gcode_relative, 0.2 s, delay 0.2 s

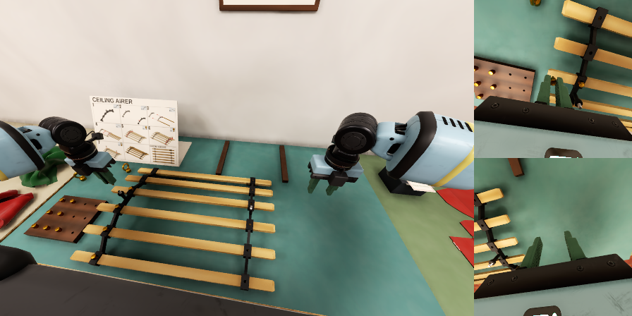R 486 -201 158, 0 0 -100, 1 -100 0, 44. L 457 513 114, 1 -2 -100, 3 -100 2, 11. Base. Head 8 44. Camera 172 12 563, 71 10 -69, 14 -99 0

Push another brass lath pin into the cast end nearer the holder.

T2 G91 G1 X21.4 Y-22.6 Z-7.9 A0.0 B0.0 C0.0 S0.1
